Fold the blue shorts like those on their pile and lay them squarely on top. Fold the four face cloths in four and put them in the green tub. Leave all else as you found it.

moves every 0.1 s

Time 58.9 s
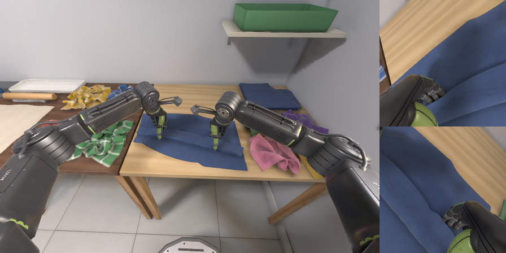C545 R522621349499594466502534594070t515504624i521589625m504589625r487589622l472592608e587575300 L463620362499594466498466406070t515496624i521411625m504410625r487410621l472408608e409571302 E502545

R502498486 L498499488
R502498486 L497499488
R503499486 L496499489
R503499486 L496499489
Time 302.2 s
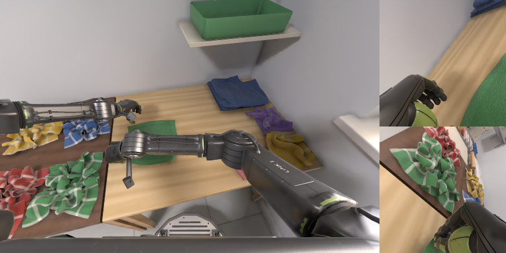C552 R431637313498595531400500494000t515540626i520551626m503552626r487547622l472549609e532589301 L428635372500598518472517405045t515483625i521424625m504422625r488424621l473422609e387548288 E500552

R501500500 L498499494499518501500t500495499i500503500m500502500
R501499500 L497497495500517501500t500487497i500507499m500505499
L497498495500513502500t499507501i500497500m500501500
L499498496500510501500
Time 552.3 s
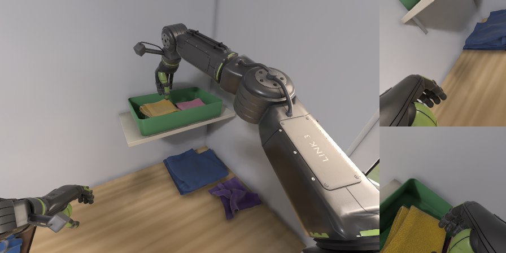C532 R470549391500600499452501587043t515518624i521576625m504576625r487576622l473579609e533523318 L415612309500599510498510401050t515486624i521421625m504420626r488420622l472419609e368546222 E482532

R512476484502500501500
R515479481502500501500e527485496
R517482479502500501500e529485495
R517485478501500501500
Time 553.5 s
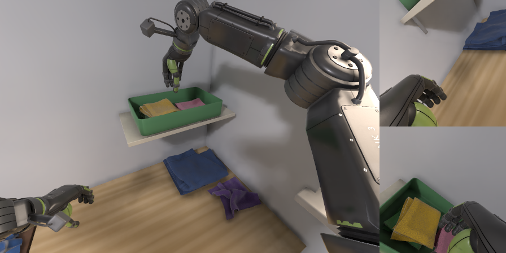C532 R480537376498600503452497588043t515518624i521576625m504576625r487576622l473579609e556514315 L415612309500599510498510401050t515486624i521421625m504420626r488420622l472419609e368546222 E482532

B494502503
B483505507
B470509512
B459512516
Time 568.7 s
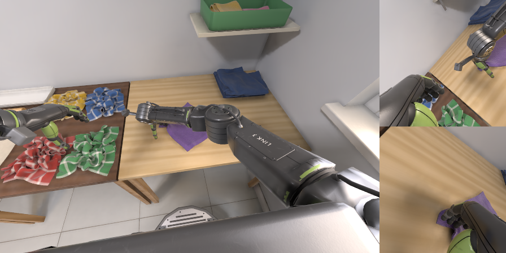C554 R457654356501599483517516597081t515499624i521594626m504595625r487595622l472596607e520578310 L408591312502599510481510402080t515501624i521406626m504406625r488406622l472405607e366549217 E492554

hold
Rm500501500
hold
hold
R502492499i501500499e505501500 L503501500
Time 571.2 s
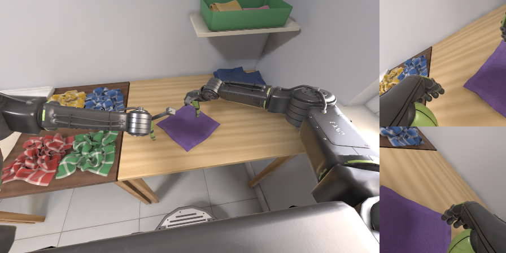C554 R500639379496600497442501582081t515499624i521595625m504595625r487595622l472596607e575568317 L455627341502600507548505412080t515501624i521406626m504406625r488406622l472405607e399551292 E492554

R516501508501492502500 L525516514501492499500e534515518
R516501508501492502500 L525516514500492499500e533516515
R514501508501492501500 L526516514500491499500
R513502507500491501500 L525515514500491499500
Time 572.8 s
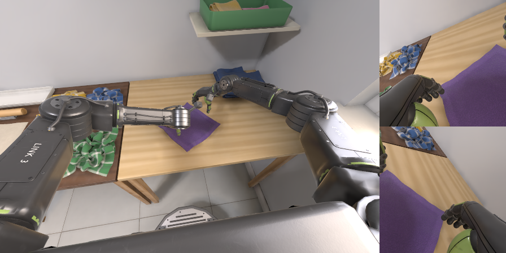C554 R510641386493600497425497566081t515499624i521595625m504595625r487595622l472596607e577572315 L474641353502600507568504427080t515501624i521406626m504406625r488406622l472405607e426565302 E492554

hold
L499499499
hold
R499500499 L499500499
R499503499 L499503499
R498506498 L499507499e503502500
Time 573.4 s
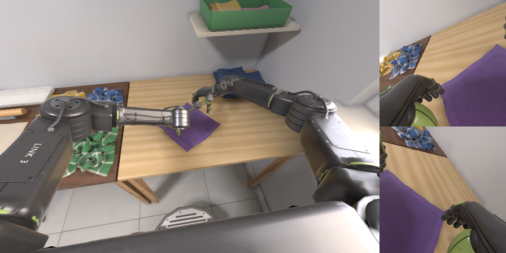C554 R510642386493600497425497566081t515499624i521595625m504595625r487595622l472596607e576573315 L474642353503600507568504427080t515501624i521406626m504406625r488406622l472405607e426565302 E492554

R498510498 L500510499
R499512499 L500511499
R499512499 L499512499
R498512499 L499512499
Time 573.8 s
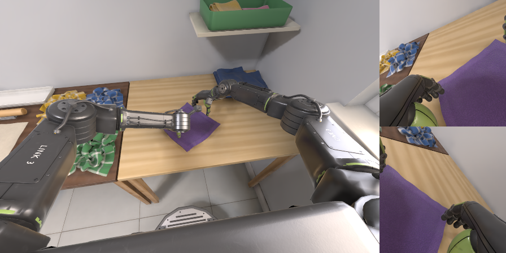C554 R510647386493600496425497566081t515499624i521595625m504595625r487595622l472596607e574576314 L474647353502600507568503427080t515501624i521406626m504406625r488406622l472405607e428568301 E492554

R498513498 L499511499
R498512498 L499512499
R498512498 L500512499
R498510499 L500510499
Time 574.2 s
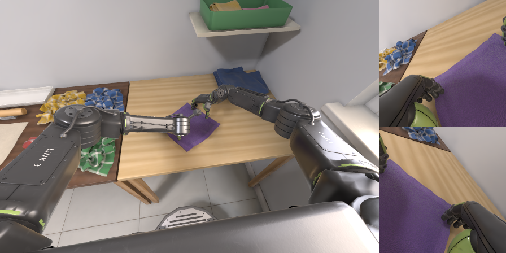C554 R509654385493600496425497566081t515499624i521595625m504595625r487595622l472596607e571579314 L474653353502600507568503427080t515501624i521406626m504406625r488406622l472405607e429571301 E492554

R499507499 L499507499
R499504498 L499504499
L499502499
Rt500501500 Lt501499500
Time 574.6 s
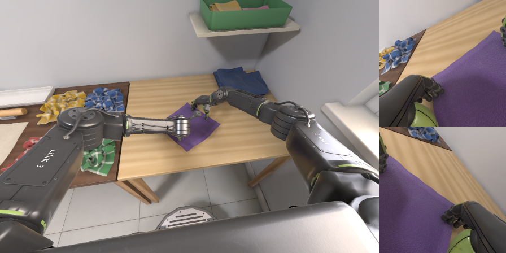C554 R509656386493600497425497566081t515499624i521595625m504595625r487595622l472596607e569581314 L474655354503600507568504427081t515502624i521406626m504406625r488406622l472405607e430573301 E492554

R500501499
hold
hold
Rt500507500i500494500m500495500r500496500l500488503 Lt501493501i500504500m500505500r500505500l500505502
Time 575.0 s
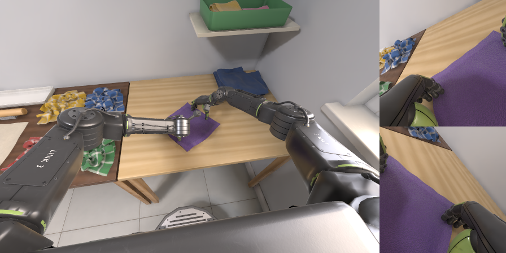C554 R509656386493600496425497566081t515498624i521594625m504594625r487595622l472595607e569581314 L474655354503600507568503427081t515502624i521406626m504406625r488406622l472406607e430573301 E492554

hold
Rm500495500r500496500l500490502 Li500504500l500505502
Rt500507501i500494500m500495500r500495500l500495500 L499502499i500505500m500505500r500505500l501505501
Rt500507501i500494500m500495500l500496500 Lt500495500m500505500r500505500
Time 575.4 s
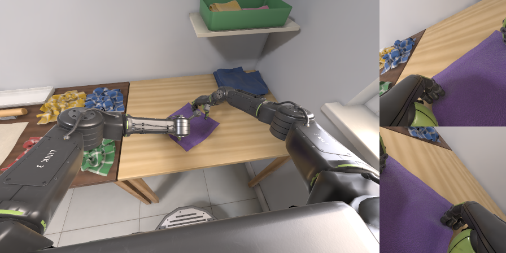C554 R509656386493600496425497566069t515503624i521586625m504588625r487589622l472582609e569581314 L474655354503600507568503427073t515499624i521412625m504411625r488412622l473413610e430573301 E492554

Rm500495500r500495500l500496500 Lt501500500i500505500m500505500r500505500l500503500
Ri500495500m500495500r500495500l500495500 Li500505500m500505500r500505500l500503499
R499501499500500500500i500495500m500495500r500495500 Li500505500m500505500r500505500
Ri500495500m500495500r500495500l500496500 Li500505500m500505500r500505500l500503500
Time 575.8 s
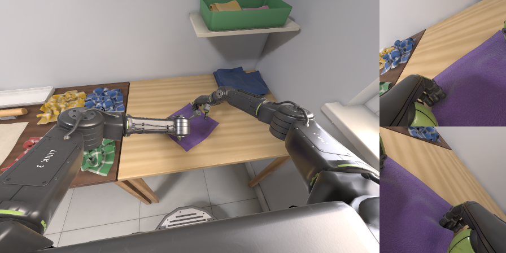C554 R509656386493600496425498566061t515505625i521580625m504583625r487583622l472577609e569581314 L474655354503600507568503427068t515500624i521418625m504416625r488418622l473417609e430573301 E492554

R500501498i500495500m500495500r500495500l500495500 Li500505500m500505500r500505500l500505500
Rt500499500i500495500m500495500r500495500l500495500 Lt500499500i500505500m500505500r500505500l500505500
R500501498t500499500i500495500m500495500r500495500l500495500 Li500505500m500505500r500505500l500504500
Ri500495500m500495500r500495500l500495500 Li500505500m500505500r500505500l500505500
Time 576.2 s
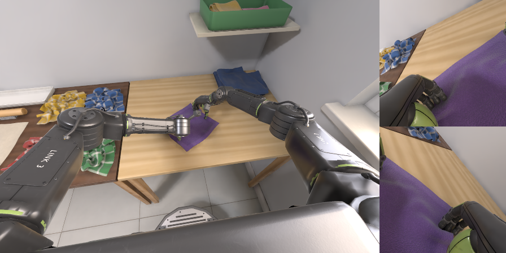C554 R509656386493600496425497566056t515505625i521574625m504577625r488577622l472571609e569581314 L474655354503600507568503427063t515500624i521423626m504421625r488424622l473422609e430573301 E492554

Ri500495500m500495500r500495500l500495500 Li500505500m500505500r500505500l500505500
Ri500495500m500495500r500495500l500495500 Li500505500m500505500r500505500l500505500
Ri500495500m500495500r500495500l500495500 Li500506500m500505500r500505500l500505500
Ri500495500m500495500r500495500l500494500 Li500506500m500505500r500505500l500505500
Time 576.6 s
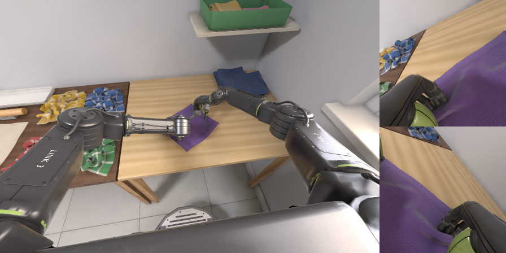C554 R509656386493600496425497566050t515505625i521568625m504571625r488570622l472565609e569581314 L474655354503600507568503427057t515500624i521430626m504427625r488431622l473429609e430573301 E492554

Ri500495500m500495500r500494500l500494500 Li500506500m500505500r500505500l500505500
Ri500495500m500495500r500494500l500494500 Li500506499m500504500r500505500l500505500
Ri500495500m500495500r500494500l500494500 Li500506499m500504500r500505500l500505500
Ri500495500m500495500r500494500l500494500 Li500506500m500504500r500505500l500505500
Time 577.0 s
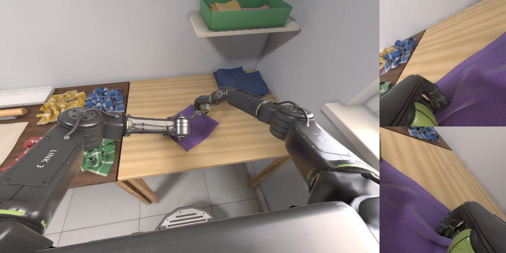C554 R509656386493600496425497566044t515505625i521562625m504565625r488563622l472557609e569581314 L474655354503600507568503427051t515500624i521437625m504432625r488437622l472435609e430573301 E492554

Ri500495500m500495500r500494500l501494500 Lm500504500r500505500l500505500
Ri500495500m500495500r500494500l501494500 Li500504500m500504500r500505500l500505500
Ri500495500m500495500r500494500l501495500 Li500506500m500504501r500505500l500505500
Ri500494500m500495500r500494500 Lm500504501r500506500l500505500
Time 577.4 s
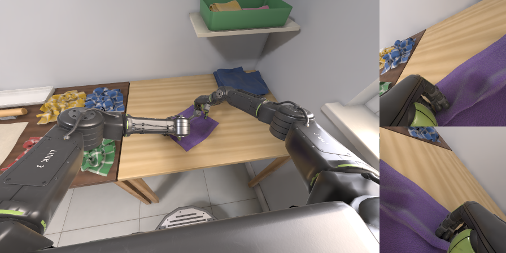C554 R509656386493600496425497566038t515505625i521556626m504559625r487556622l473550610e569581314 L474655354503600507568503427046t514500624i521442626m504437625r488443622l472441609e430573301 E492554

Ri500494500m500495500r500494500 Li500505500m500504500r500506500l500505500
Ri500494500m500495500r500494500 Li500506500m500505500r500506500l500505500
Ri500494499m500495500r500494499 Li500506500m500505500r500506500l500505500
Ri500494499m500495500 Li500507499m500504500r500506500l500505500
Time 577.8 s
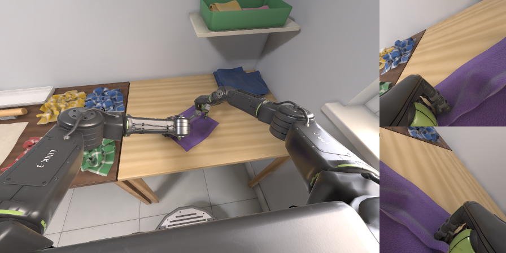C554 R509656386493600496425497566032t515505625i521550625m505554626r487549622l473549610e569581314 L474655354503600507568504427040t515500624i521448626m504443625r488450622l472447609e430573301 E492554

Rm499495500 Li500507498m500505500l501505500
Rm499495500 Lm500504500
Rt500510500i500502501m500499500 Lm500504500
Rt501525498i499496499m501498499 Lm500504500
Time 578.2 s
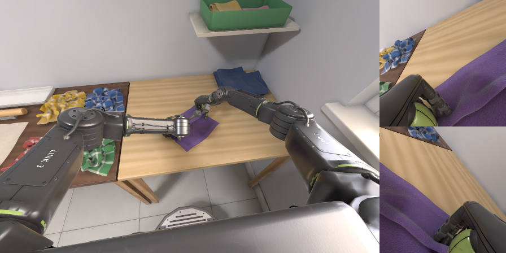C554 R509656386493600496425497566026t515508625i521548625m504549625r487547621l473549610e569581314 L474655354503600507568503427034t515500624i521453625m504448625r488453622l473451609e430573301 E492554

Rt502537494i498489495m501495497 Lm500504501
Rt503540490i498483492m501491496 Lm500504501
Rt502529491m500491496 Lt501496500m500502500
Rt502527491 Lt501484500i499506498m500501499
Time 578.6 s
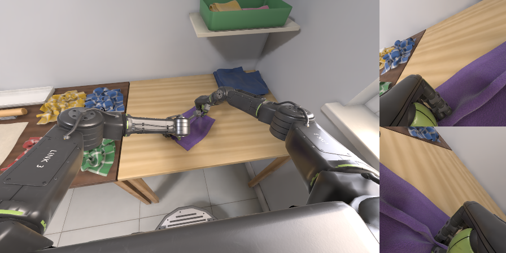C554 R509656386493600496425497566003t516527623i520545624m503545624r487547621l473549610e569581314 L474655354503600507568503427031t515498624i521453624m504452625r488453622l473452609e430573301 E492554

Rt502528490 Lt502472498i498511495m500503497
Rt502529490m502494497 Lt502461494i498515493m500509496
Lt502466493
Rt502529490 Lt501473493
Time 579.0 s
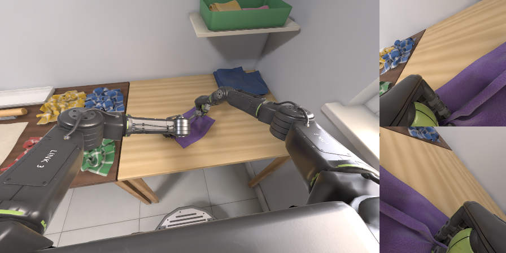C554 R509656386493600496425497566003t516527624i521545624m504545624r487547621l473549610e569581314 L474655354503600507568503427006t517479624i520459622m503457623r488453622l473452609e430573301 E492554

Rt502529490 Lt501473492
R499501498500500499500 Lt501472492i499509495
hold
Ri498486493
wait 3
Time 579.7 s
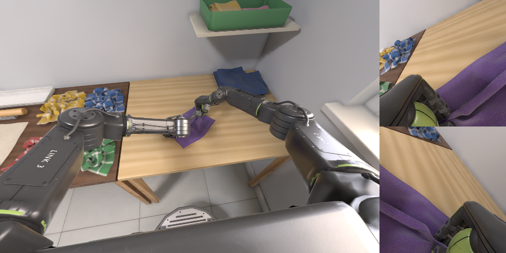C554 R509656386494600496425498566003t517528624i521546624m504545624r487547621l473549610e568581314 L474655354503600507568503427006t517478624i520458623m503456623r488453622l473452609e430573301 E492554

hold
L498502499500500500500
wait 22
R499497498500501500500 L498498498
R499493498501501501500 L498495498500501501500e500493502
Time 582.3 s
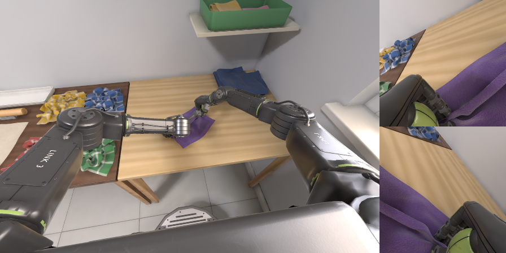C554 R509655386494600496425498566003t517528624i521546624m504546625r487547621l473549610e569580314 L474654354503600507568503427005t517477624i520457623m503456623r488453622l473452609e430573300 E492554

R500488498501501501500e508492501 L498490498
R501484498500501501500e508489502 L499484498501501499500
R500481497 L499482497
R500482496499500501500 L499482497
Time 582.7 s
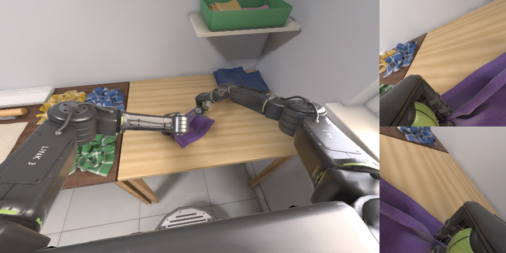C554 R509649385492600497426496567003t517528624i521546624m504546625r487547621l473549610e573576314 L474648353503600508567504426005t517477624i521457623m503456623r488453622l473452609e428568301 E492554

R500482496499501501500 L499484496500501500500
R500484496 L498485496501502499500
R500484494500502501500 L498485496501503499500
R500484493499504501500 L498485495500503499500
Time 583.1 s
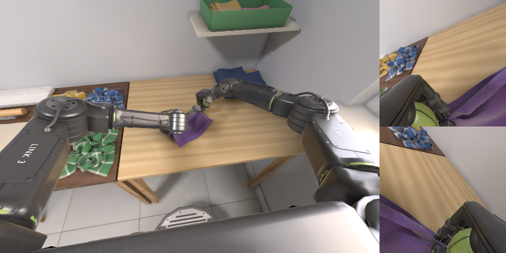C554 R510643384490599496428496569003t516528624i521546624m504546625r487547621l473549610e578573314 L474642352505599509564504424005t518477624i521457623m503456623r488453622l473452609e424565301 E492554

R500485492499504501500 L498485495500503499500
R500485491499504500500 L497485495500504499500
R501486490499504500500 L495486495500504499500
R500486489500504501500 L495487494500504499500e491490499
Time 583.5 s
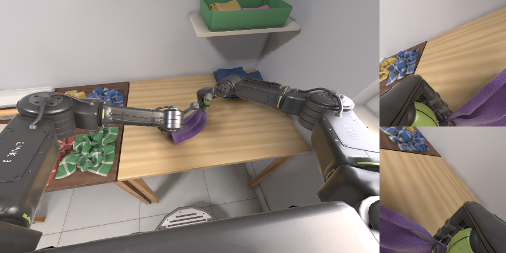C554 R510637380490599495433497574003t516528624i521546624m503546625r487547621l473549610e583568313 L473636350506599509560503420005t518477624i521457623m503456623r488453622l473452609e419561301 E492554

R501486488500503501500 L495487494501504500500e491489499
R501487487499503501500 L496487493501504500500e490490498
R501488486499504500500t502529490 L495488493500504499500e489492497
R501487486499504500500 L494488494500504499500
